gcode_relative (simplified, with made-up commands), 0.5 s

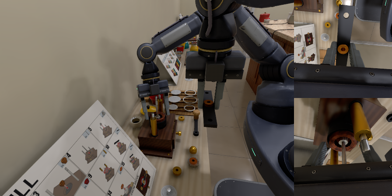R 517 39 923, -19 36 -92, -89 -46 0, 70. L 355 168 1062, 0 0 -100, -100 -1 0, 26. Base. Camera 394 531 1285, 26 -83 -50, -96 -25 -9

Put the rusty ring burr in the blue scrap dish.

T1 G91 G1 X-0.3 Y0.1 Z3.5 A0.0 B0.0 C0.0 S46.0
T2 G91 G1 X0.0 Y0.0 Z0.0 A0.0 B0.0 C0.0 S14.7
